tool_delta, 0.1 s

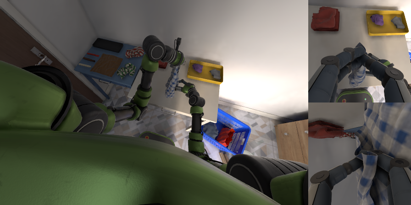R 160 673 453, -70 34 62, -66 0 -75, 0, tips 0 -3 138, 12 7 142, -12 6 142. L 131 449 444, 30 77 56, 91 -6 -41, 0, tips 0 4 144, 12 0 146, -12 -3 147. Base. Camera 1610, 0 92 39, 100 0 0

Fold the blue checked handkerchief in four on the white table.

R503496491t500507498i500492498m500492498 L500500500500500500501t500472481i500524485m500524485
